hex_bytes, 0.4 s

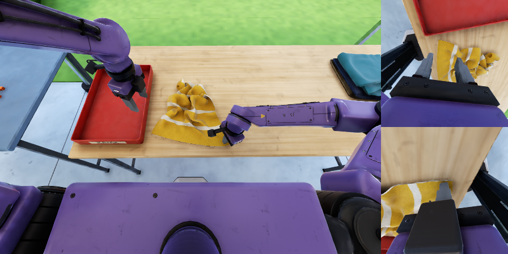R 162 609 226, 0 100 0, 41 0 -91, 0. L -180 405 296, 0 100 0, 34 0 94, 54. Base. Head 0 64. Camera 626, 0 90 44, 100 0 0

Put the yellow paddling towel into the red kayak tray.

80A7F17618007FE86BFFD7AB8109EC7FF7FE7E16D3800800800800800
